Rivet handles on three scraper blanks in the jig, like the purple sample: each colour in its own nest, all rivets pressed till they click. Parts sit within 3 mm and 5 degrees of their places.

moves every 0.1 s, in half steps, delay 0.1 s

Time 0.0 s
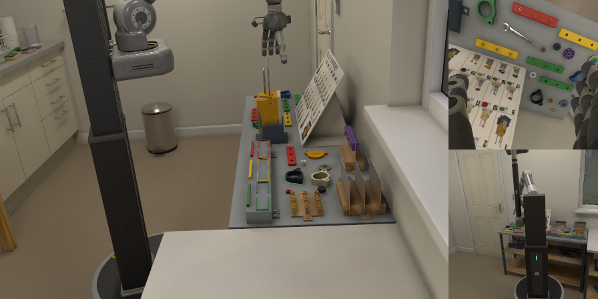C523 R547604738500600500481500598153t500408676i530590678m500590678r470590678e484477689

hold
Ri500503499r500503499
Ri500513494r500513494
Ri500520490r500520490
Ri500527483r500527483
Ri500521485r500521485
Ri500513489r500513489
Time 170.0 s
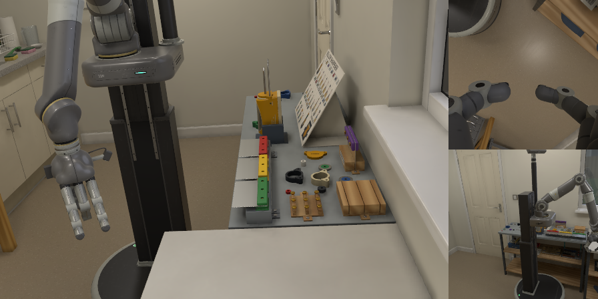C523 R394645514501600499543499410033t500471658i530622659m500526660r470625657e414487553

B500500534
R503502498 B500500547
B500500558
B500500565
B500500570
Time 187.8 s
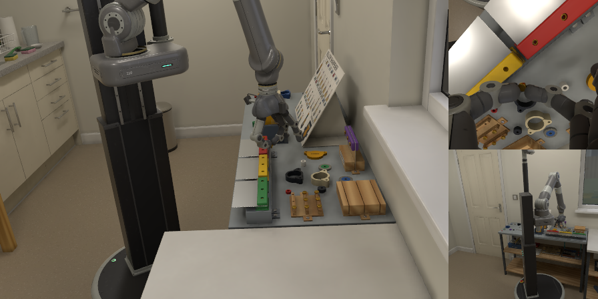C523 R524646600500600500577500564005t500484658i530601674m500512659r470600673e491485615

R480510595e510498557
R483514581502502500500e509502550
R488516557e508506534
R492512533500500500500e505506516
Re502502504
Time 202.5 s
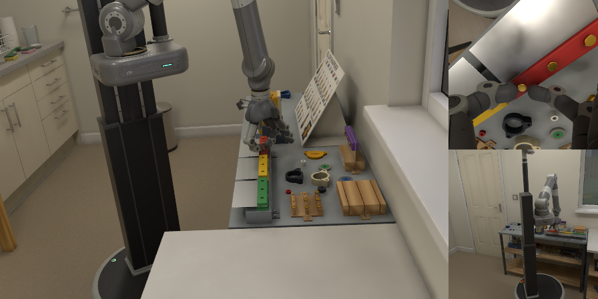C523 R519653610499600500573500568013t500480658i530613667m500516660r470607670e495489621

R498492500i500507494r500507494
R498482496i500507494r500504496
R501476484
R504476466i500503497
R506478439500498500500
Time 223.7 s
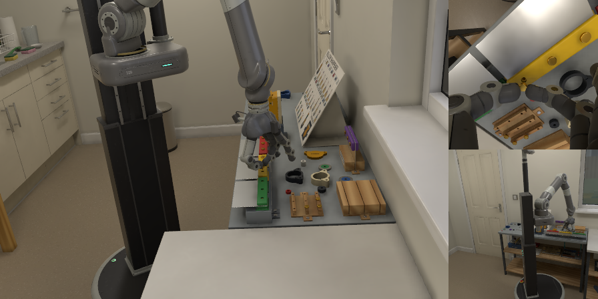C523 R515650569500600500573501568006t500484658i530600674m500513660r470601673e488490596

R500512500e508510505
Re502506500
hold
hold
hold
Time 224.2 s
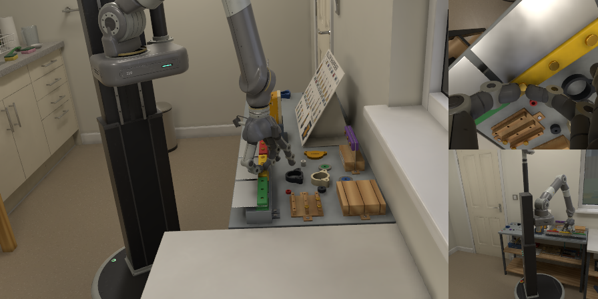C523 R515653569499600499573501568006t500484658i530600674m500513660r470601673e490493597

R500500500
R500502500t500502499m500496498r500499501
Rt500501500m500499500r500499500
Rt500499500m500501500r500500499
Rt500498500m500502500r500501500
Rt500496500m500504500r500501500
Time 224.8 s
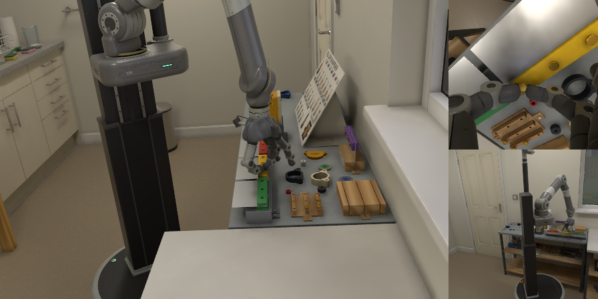C523 R515653569499600499573501568006t500484658i530600674m500513660r470600673e490493597

Rt500496500i500507496m500504500r500507497
Ri500515490m500503500r500514491
Ri500516490r500516489
R500498500i500515489r500515489
R500490500i500510492
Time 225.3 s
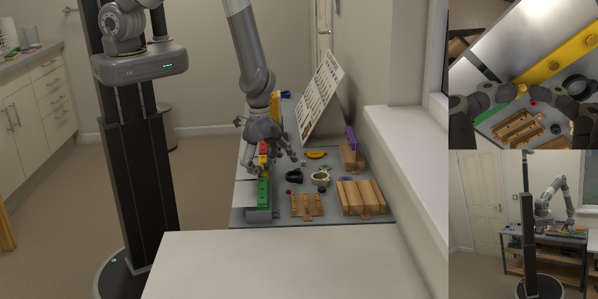C523 R515654569499600499573501568015t500480658i530616665m500518660r470615664e490493597

R500482498i500507494r500506495
R505474490500498500500r500504497
R515468479500494500500
R531464456500490500500i500501499
R544466437502486500500
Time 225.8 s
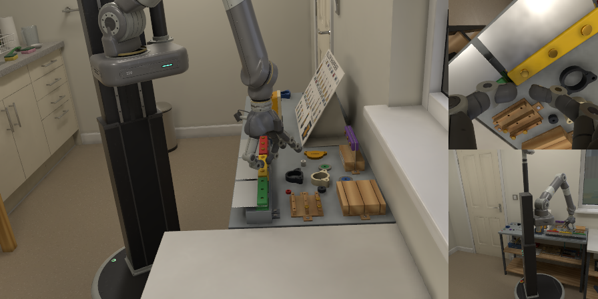C523 R517647566500600499571501571015t500480658i530624658m500518660r470625657e488489598

R551480425502480500500
R553498418502474500500
R549516417502472498500
R547530419502472498500e509566451
R543542423500474498500
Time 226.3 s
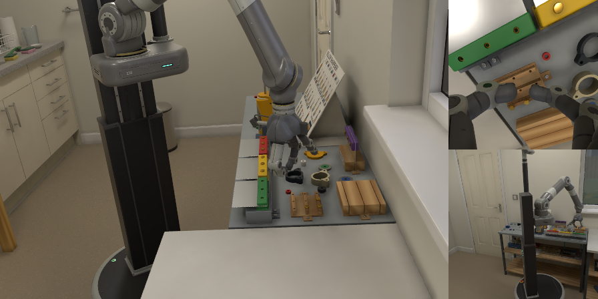C523 R531646544500600501553499585015t500480658i530624657m500518660r470625657e487497588

R542552429500480498500
R532558442500486498500
R523558456500490496500
R513548477
R503534492498498498500
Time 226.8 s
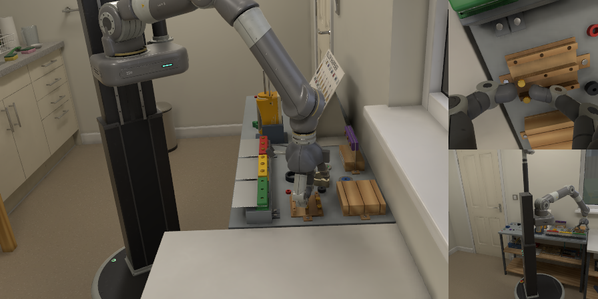C523 R540659529500600503540498592015t500480658i530624657m500518660r470625657e490520576

R502518500
hold
hold
hold
Rt500505500m500495500
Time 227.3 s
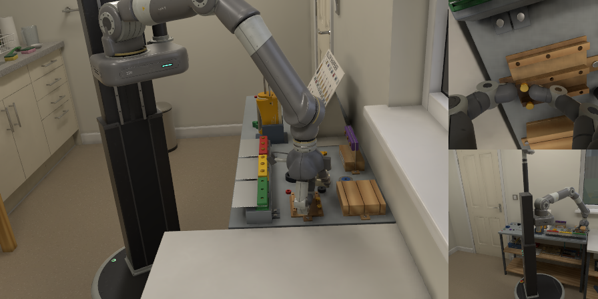C523 R541664528501600502539498592015t500480658i530624657m500518660r470625657e490525575

hold
Rm500495500
Rt500504500m500500499
hold
Rt500499500m500497499
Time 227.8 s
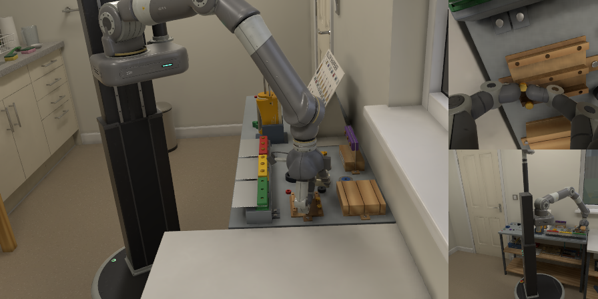C523 R541664528501600502539498592006t500485658i530624657m500514660r470625657e490524575

Rt500500499i500494505m500494498r500496503
Rt500500498i500493506r500492507
R500496498t500502498i500492506m500494498r500493506
R500488498i500492506m500495498r500492506
R498476500500502500500i500492506r500493505
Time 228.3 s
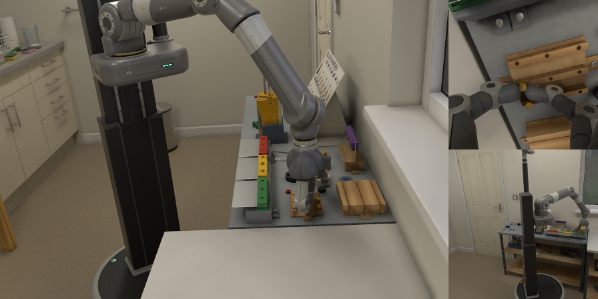C523 R541663528501600502539498592006t500484658i530617663m500513660r470618663e490524575

R494464504i500492505r500495504
R485454515500506500500i500492505r500493504
R472442528500512500500i500492505r500495503
R457440541500518502500i500493504
R445446552500524502500i500494503r500495503e489416541
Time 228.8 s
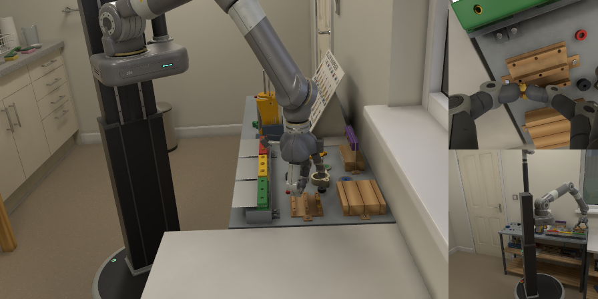C523 R537653531501600501544498590006t500484658i530606671m500513660r470607670e488512578

R437460556500530502500
R434472558500532502500
R433492556500530502500
R441516556500524502500
R455530545500518502500
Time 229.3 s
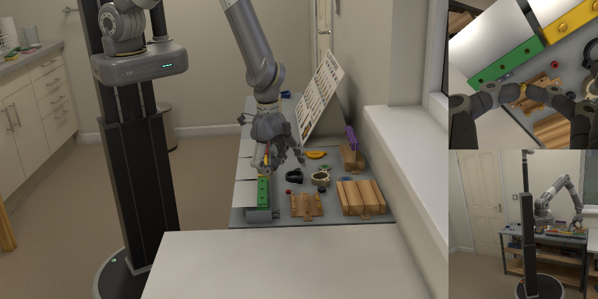C523 R519644548501600500568499573006t500484658i530600673m500513660r470603673e484492588

R472532528500510502500
R487522513500504502500
R494510504
hold
R500500500
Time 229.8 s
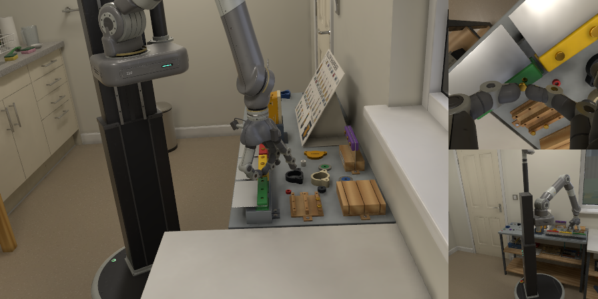C523 R513649553500600500573500568006t500484658i530600673m500513660r470603673e484492588

hold
hold
R502504502498500502500
R502510502494500504500
R504512502494500506500
R502510502494500506500
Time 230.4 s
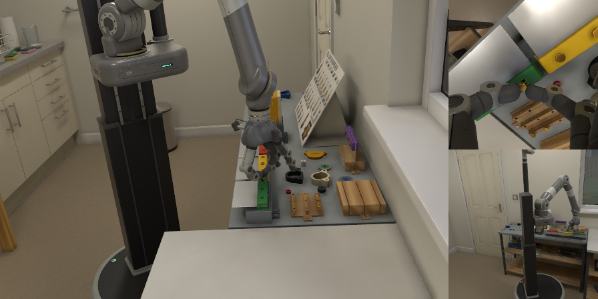C523 R513651553497600497573504568006t500484658i530600673m500513660r470603673e487494590

R500510500
R500508500
hold
hold
R500500500
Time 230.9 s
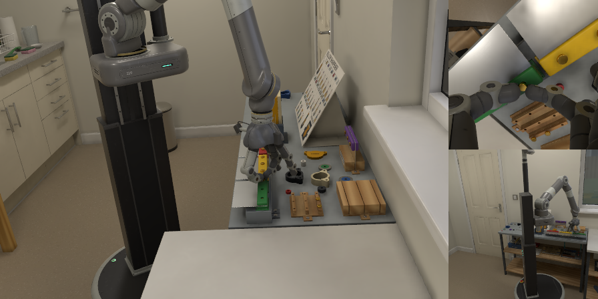C523 R514653554495600496573506568006t500484658i530600673m500513660r470603673e490496593

hold
hold
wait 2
R500502500t500502499m500494497r500499500
hold
Rr500498501
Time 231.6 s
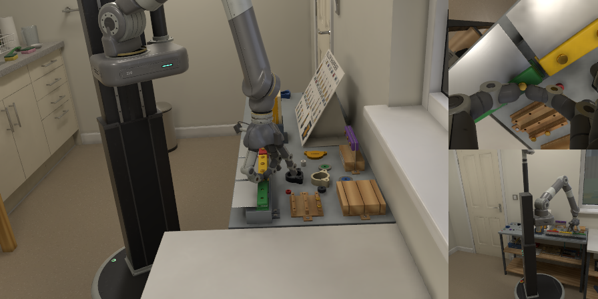C523 R514653554495600496573506568006t500484658i530600673m500513660r470602673e490496593

hold
R498500500
hold
hold
R500502500t500502499m500496498
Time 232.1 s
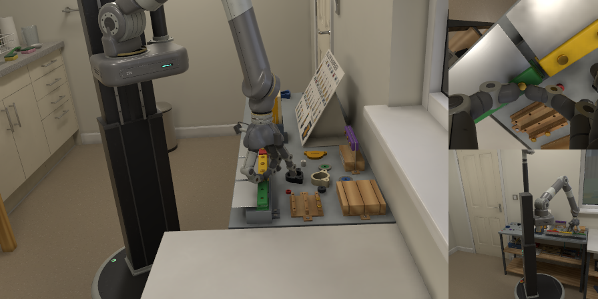C523 R514653554495600496573506568006t500483658i530600673m500512660r470600674e490496593

Rt500501500m500499500
Rt500499500m500501500
Rt500498500m500502500
Rt500496500m500504500
Ri500511494m500505500r500511493
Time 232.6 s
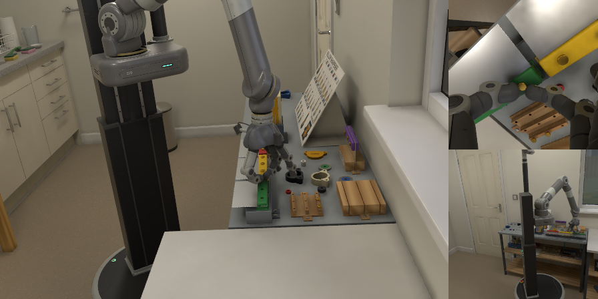C523 R514653554495600496573506568006t500483658i530600673m500512660r470600674e490497593

Ri500515491r500516490
Ri500516490r500516489
R500498500i500513490r500513490
R500490500i500510492r500509493
R500482500r500506495
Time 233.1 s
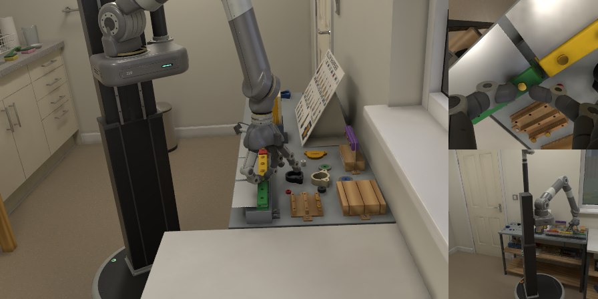C523 R514653554495600496573506568015t500480658i530618663m500518660r470618662e490496593

R508470493500496500500i500504497r500503497
R521460485500490500500e495482512
R544458471502480500500e496490502
R565462458504470500500e495504486
R573482447504466498500r500501500e502528472
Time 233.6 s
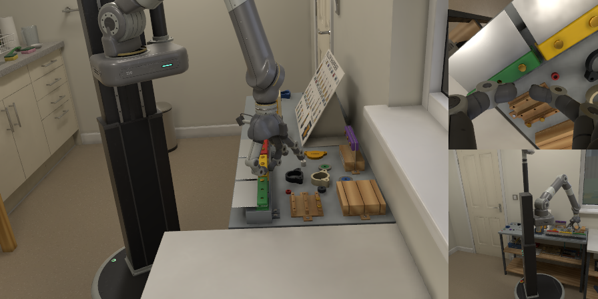C523 R519645550496600496567506574015t500479658i530625657m500518660r470624657e488492595

R575504443504466498500
R575524445504466498500
R571536445504464498500
R561544450504464496500
R551548457504466496500
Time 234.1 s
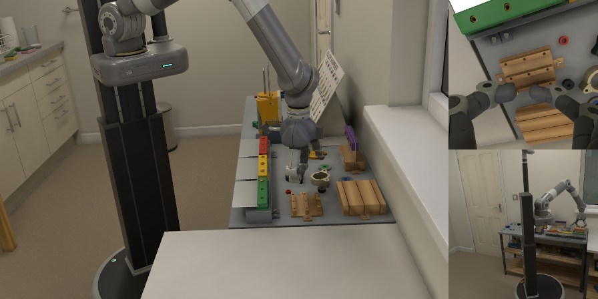C523 R539647535498600499538502592015t500479658i530625657m500518660r470625657e491507584

R538554466502468496500
R526558474502474496500
R513550487502484496500
R504538496
R502520500
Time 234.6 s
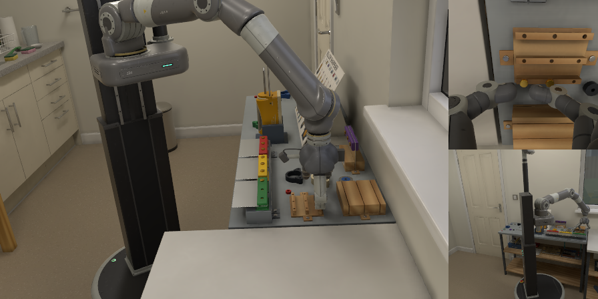C523 R549660527499600502514498599015t500479658i530625657m500518660r470625657e491529575

hold
hold
hold
R500500502
hold
